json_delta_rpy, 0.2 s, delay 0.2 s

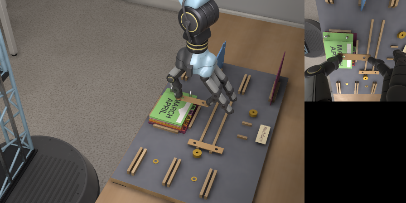R 697 27 107, 1 0 -100, 99 -11 1, 75, tips 0 -51 176, 30 112 167, 0 48 176, -30 117 164. Camera 867 -978 1002, -21 71 -67, 96 28 -1

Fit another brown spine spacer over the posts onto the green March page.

{"arm": {"position": {"x": -15.5, "y": 19.7, "z": -4.4}, "grip": 0.40}}
